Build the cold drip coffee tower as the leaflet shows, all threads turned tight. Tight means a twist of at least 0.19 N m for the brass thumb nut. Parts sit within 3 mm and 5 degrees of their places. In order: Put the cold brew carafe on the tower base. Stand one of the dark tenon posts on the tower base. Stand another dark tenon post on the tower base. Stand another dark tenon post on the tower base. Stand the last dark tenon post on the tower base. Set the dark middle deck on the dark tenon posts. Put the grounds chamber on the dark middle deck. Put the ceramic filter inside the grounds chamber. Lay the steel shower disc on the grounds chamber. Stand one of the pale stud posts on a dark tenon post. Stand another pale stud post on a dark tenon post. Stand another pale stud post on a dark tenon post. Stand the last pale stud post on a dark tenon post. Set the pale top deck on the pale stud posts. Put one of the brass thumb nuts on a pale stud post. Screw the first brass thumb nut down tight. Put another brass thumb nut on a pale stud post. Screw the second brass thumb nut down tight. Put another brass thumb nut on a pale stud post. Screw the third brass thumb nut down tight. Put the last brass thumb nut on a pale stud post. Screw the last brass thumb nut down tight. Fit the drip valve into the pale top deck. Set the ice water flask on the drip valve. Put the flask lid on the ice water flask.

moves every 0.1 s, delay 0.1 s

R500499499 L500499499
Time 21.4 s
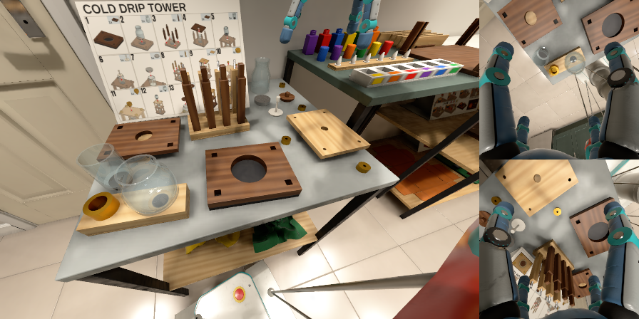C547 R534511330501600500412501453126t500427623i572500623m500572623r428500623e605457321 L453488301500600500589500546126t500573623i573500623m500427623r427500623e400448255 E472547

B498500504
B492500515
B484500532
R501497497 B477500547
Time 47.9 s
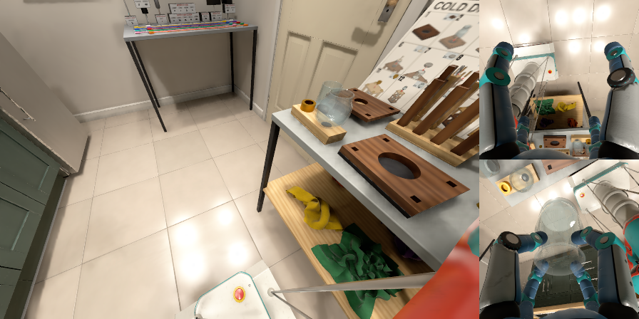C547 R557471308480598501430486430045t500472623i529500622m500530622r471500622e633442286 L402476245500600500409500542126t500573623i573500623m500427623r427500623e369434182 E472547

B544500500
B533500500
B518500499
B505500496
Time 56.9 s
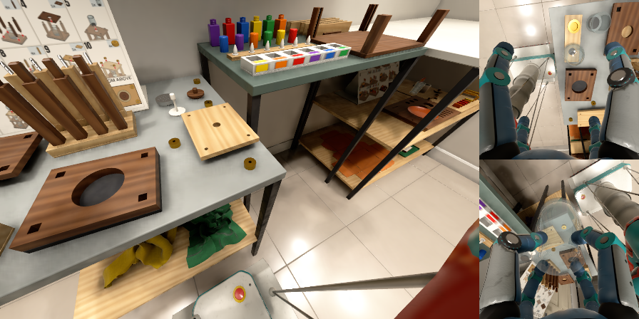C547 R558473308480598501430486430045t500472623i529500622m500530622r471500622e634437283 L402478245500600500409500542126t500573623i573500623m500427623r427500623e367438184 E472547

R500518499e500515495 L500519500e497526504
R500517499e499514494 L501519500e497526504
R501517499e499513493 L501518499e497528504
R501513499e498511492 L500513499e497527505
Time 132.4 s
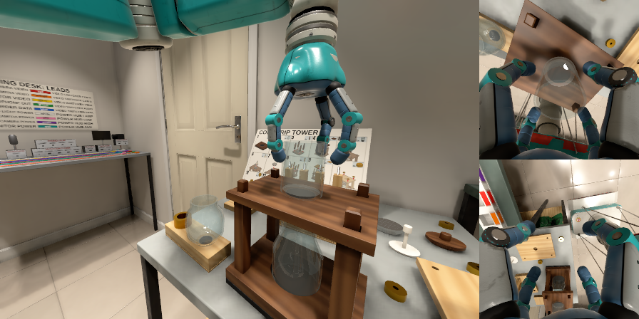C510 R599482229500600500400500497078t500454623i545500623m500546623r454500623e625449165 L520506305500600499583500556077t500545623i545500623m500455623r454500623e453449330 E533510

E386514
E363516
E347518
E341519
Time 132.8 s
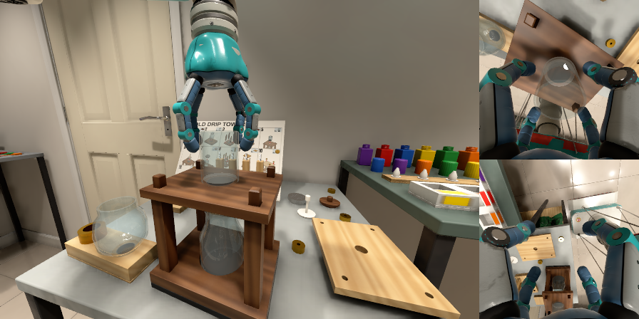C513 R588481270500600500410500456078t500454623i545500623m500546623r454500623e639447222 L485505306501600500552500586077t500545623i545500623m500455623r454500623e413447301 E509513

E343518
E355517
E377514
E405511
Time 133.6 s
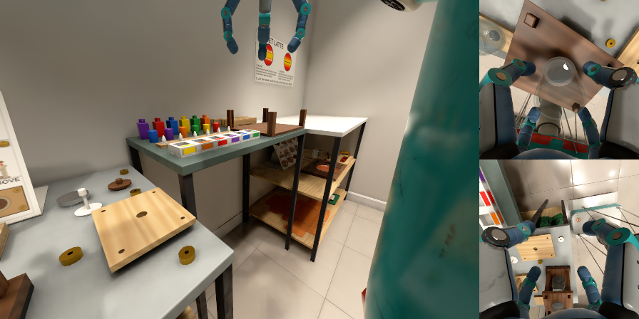C520 R508478324500600500490500400078t500454623i545500623m500546623r454500623e576444341 L423502256501600500455500589077t500545623i545500623m500455623r454500623e389444192 E451520

hold
hold
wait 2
R501496499 L501496500
R501490499e498498503 L501489500e499497501
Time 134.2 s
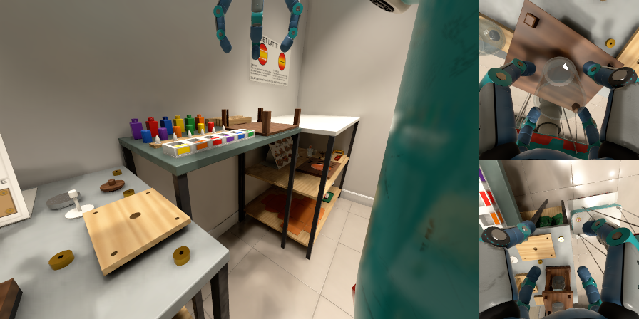C520 R507478324500600500492500400078t500454623i545500623m500546623r454500623e574444343 L422502254501600500454500589077t500545623i545500623m500455623r454500623e390444190 E450520

R501482499e496493504 L501481500e498493501
R501475499e496488504 L501475499e499489500
R501472499e495487503 L500473499e499488500
R500476500e496486503 L500476499e500488501
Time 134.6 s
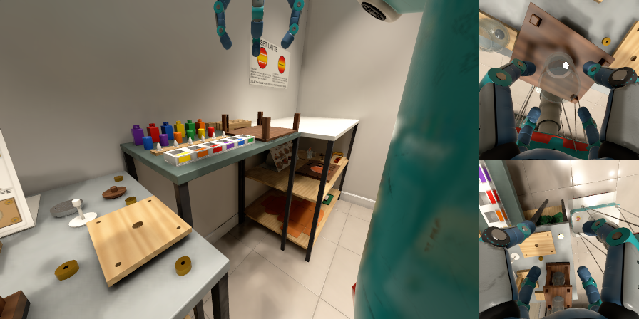C520 R507476324500600500492500400078t500454623i545500623m500546623r454500623e572448344 L422500255501600500454500589077t500545623i545500623m500455623r454500623e390448190 E450520

R500479500e498485502 L501479500e500487501
R501480499e498485502 L501480500e500487501
R501479499e498485502 L501479500e500487501
R500480500e498485502 L500480499e499488501
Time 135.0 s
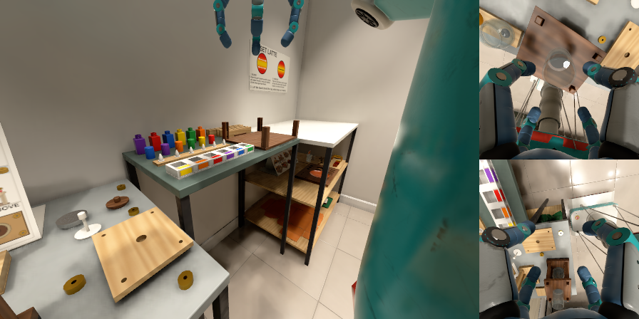C520 R507476324500600500492500400078t500454623i545500623m500546623r454500623e570451345 L422500255501600500454500589077t500545623i545500623m500454623r454500623e389451191 E450520

R500483500e499486502 L500484499e499489501
R500491500 L500491500e499496502
L501497500
hold
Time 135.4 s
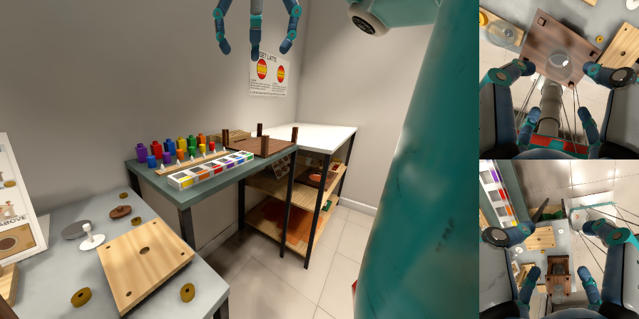C520 R507479324500600500492500400078t500454623i545500623m500546623r454500623e570453346 L422503255500600500454500589077t500545623i545500623m500454623r454500623e389455191 E450520

hold
hold
hold
B496500503
B488500509
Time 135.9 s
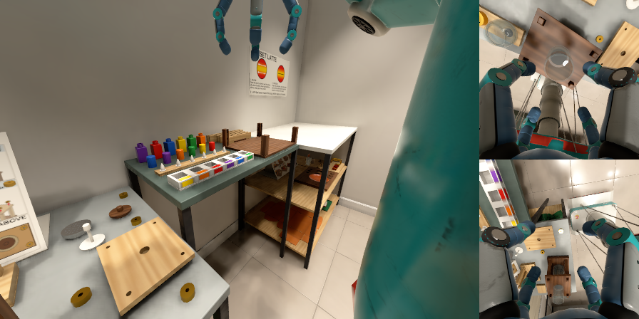C520 R507478324500600500492500400078t500454623i545500623m500546623r454500623e570452346 L422502255500600500454500589077t500545623i545500623m500454623r454500623e389455191 E450520

B477500519
B466500528
R503497497 L503497497 B457500537
R501498498 L501498498 B449500545
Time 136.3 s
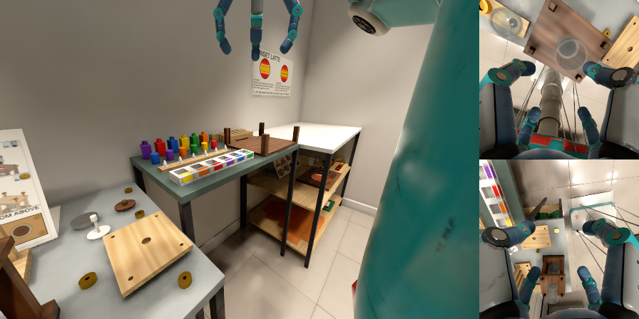C520 R507478324500600500492500400078t500454623i545500623m500546623r454500623e570452345 L422502255501600500454500589077t500545623i545500623m500454623r454500623e389455191 E450520

B441500553
B436500559
R502498498 B434501564
R500499500 B433501570
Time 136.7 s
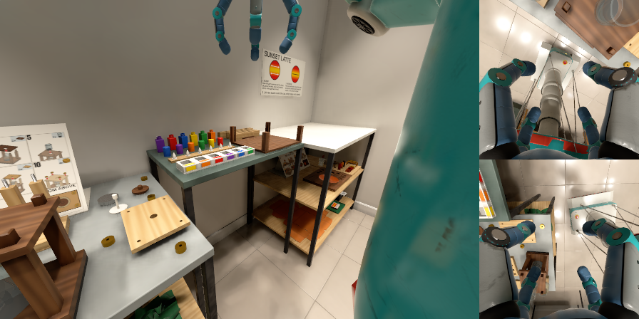C520 R507478324500600500492500400078t500454623i545500623m500546623r454500623e570452346 L422502255501600500454500589077t500545623i545500623m500454623r454500623e389455191 E450520

B434500575
L499499499 B438500574
B443501569
B451502564
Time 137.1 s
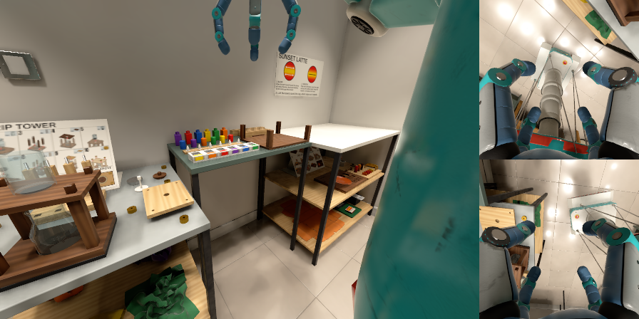C520 R506478324500600500492500400078t500454623i545500623m500546623r454500623e569452346 L421502254500600500454500589077t500545623i545500623m500454623r454500623e389455191 E450520

B459503559
B469503552
L500500502 B479503545
hold
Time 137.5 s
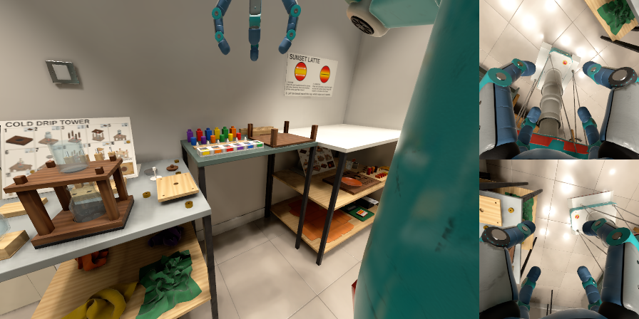C520 R506478324500600500492500400078t500454623i545500623m500546623r454500623e569452346 L421502254500600500454500589077t500545623i545500623m500454623r454500623e388455191 E450520

R499499501 B502504516
R499500502 L499500502 B510504493
B517504473
L502497501 B523503453
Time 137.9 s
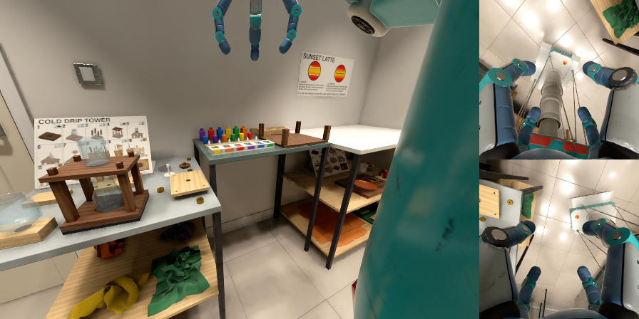C520 R507478324500600500492500400078t500454623i545500623m500546623r454500623e570452346 L422503255501600500454500589077t500545623i545500623m500454623r454500623e389455191 E450520

R501498499 B529501434
R501499501 L500499502 B535499422
R501500502499501500500 B539497414
B543495411
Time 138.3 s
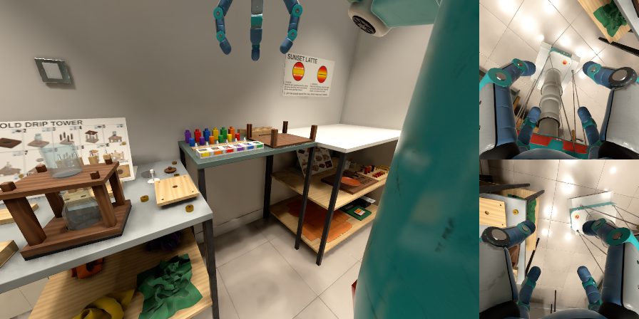C520 R507478324500600500492500400078t500454623i545500623m500546623r454500623e570452346 L422502255500600500454500589077t500545623i545500623m500454623r454500623e389455192 E450520

L501499500 B545492415
B546490422
B546488430
B545486444
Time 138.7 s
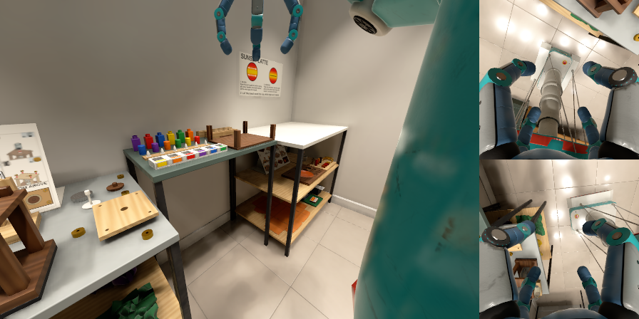C520 R507478324500600500491500400078t500454623i545500623m500546623r454500623e570452346 L422502255501600500454500589077t500545623i545500623m500454623r454500623e389455192 E450520

B543484452
B539483457
B534481464
B528479473
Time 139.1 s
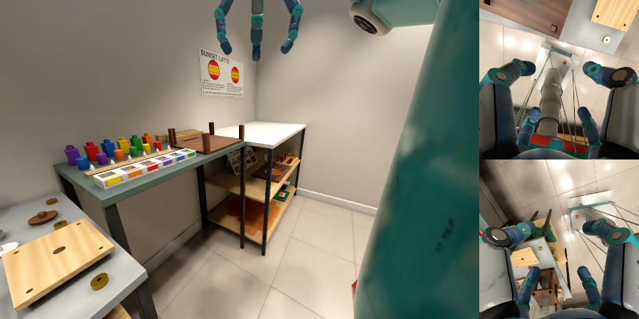C520 R507478324500600499491499400078t500454623i545500623m500546623r454500623e571452345 L422502255501600500454500589077t500545623i545500623m500454623r454500623e389455192 E450520

B523478484
R501498499 L501498498 B518477494
L501498498 B511476505
R501498498501499500500
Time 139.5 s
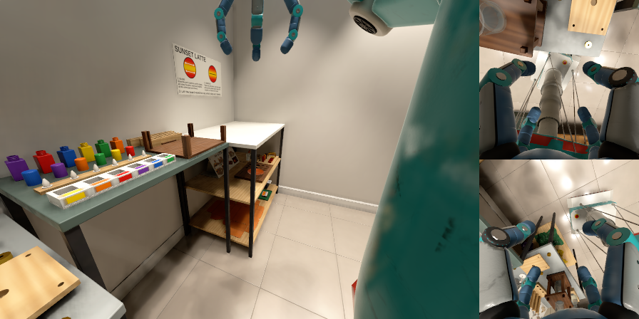C520 R507478324500600499491499400078t500454623i545500623m500546623r454500623e571452345 L422502255501600500454500589077t500545623i545500623m500454623r454500623e389455191 E450520

hold
hold
hold
hold
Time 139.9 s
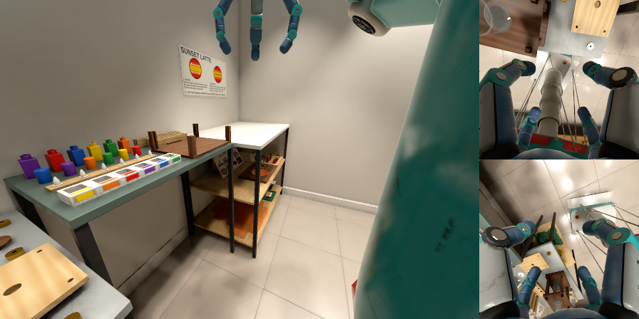C520 R507478324500600500492500400078t500454623i545500623m500546623r454500623e570452346 L422502255500600500454500589077t500545623i545500623m500454623r454500623e389455191 E450520

hold
hold
hold
hold
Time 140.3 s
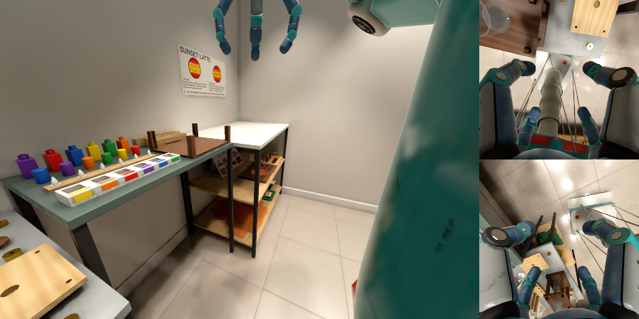C520 R507478324500600500492500400078t500454623i545500623m500546623r454500623e570452346 L422502255500600500454500589077t500545623i545500623m500454623r454500623e389455191 E450520

hold
B500500500
hold
hold
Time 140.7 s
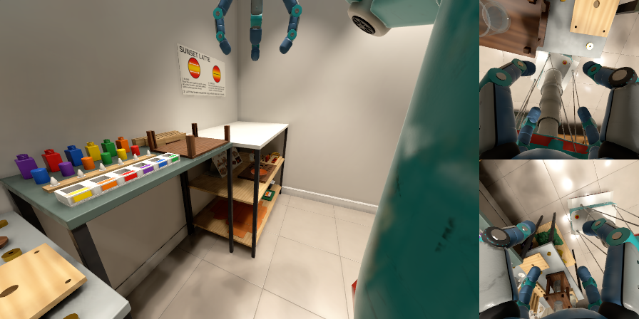C520 R507479324500600500492500400078t500454623i545500623m500546623r454500623e570452345 L422502255501600500454500589077t500545623i545500623m500454623r454500623e389455191 E450520

R498499500 L499499498
R495500501500499500500 L497500499500499500500
E504501
E519503
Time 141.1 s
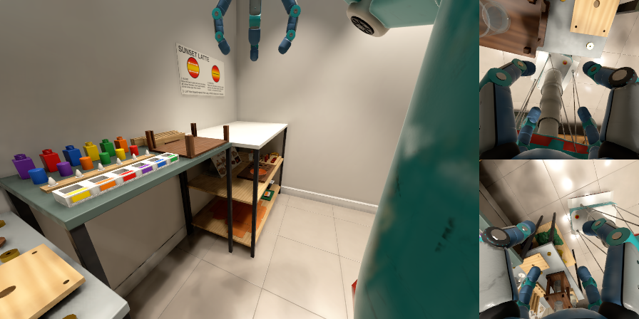C520 R506479324500600500492500400078t500454623i545500623m500546623r454500623e570452345 L422503254501600500453500588077t500545623i545500623m500454623r454500623e389455190 E450520

R503498499 L502498500500501500500 E545506
R501499500500501500500 L500499502 E577510
R502499500 E608513
E633516
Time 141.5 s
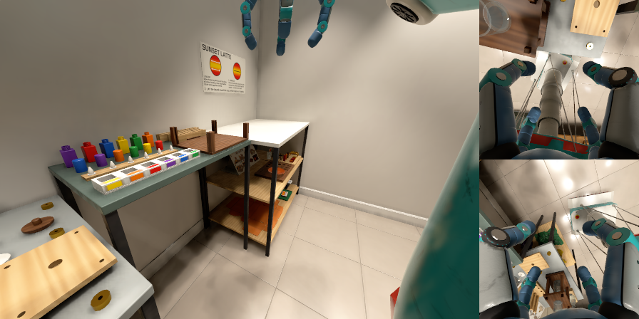C521 R522478322500600500476500403078t500454623i545500623m500546623r454500623e588452333 L427502267500600500468500595077t500545623i545500623m500454623r454500623e385454209 E459521

E650519
R500499499 L501499499 E657520
E653519
E640517
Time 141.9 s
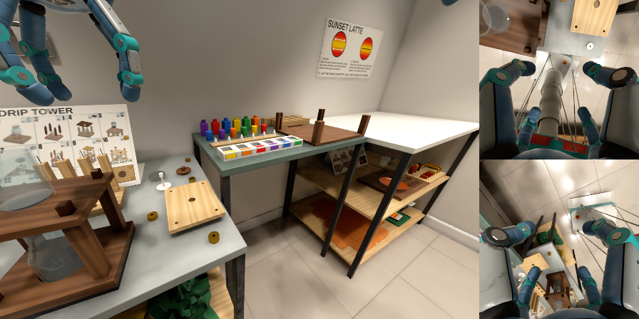C525 R573476292500600500425500434078t500454623i545500623m500546623r454500623e634450264 L464500301500600500527500596077t500545623i545500623m500454623r454500623e396452277 E493525

E618515
E588511
E553507
hold
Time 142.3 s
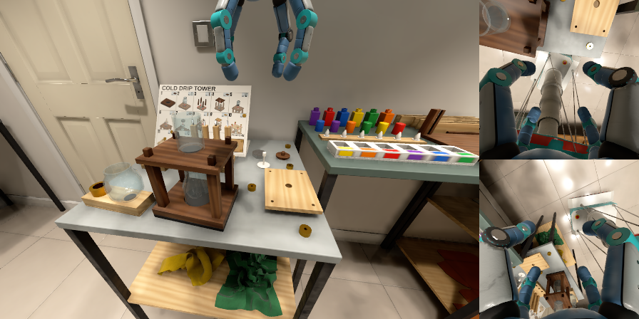C529 R598474245500600500402500482078t500454623i545500623m500546623r454500623e635448189 L509498308500600500573500568077t500545623i545500623m500454623r454500623e439451324 E525529

hold
hold
hold
hold
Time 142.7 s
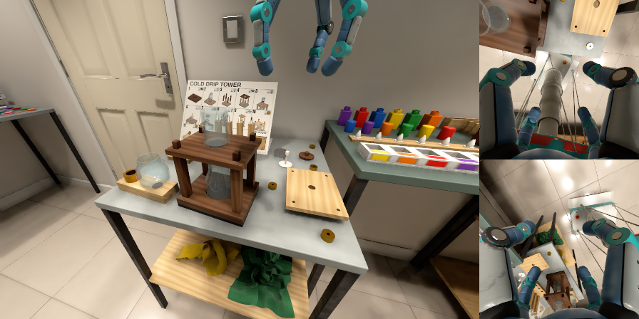C530 R599474236500600500400500491078t500454623i545500623m500546623r454500623e631448178 L516498307500600500579500561077t500545623i545500623m500454623r454500623e447450329 E530530

hold
hold
B500500503
B500500509
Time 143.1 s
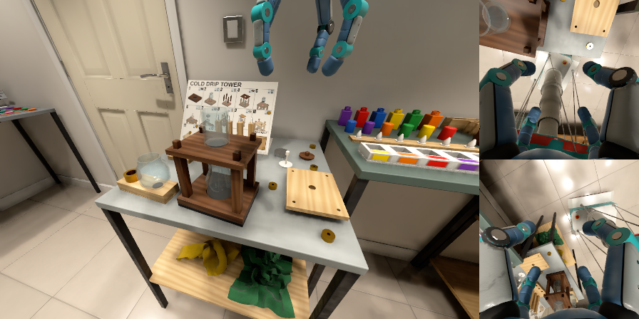C530 R599474236500600500400500491078t500454623i545500623m500546623r454500623e631448178 L516498307500600500579500561077t500545623i545500623m500454623r454500623e448450329 E530530

B499500518
B499500527
L498498499 B499501534
R500499501 B498502540
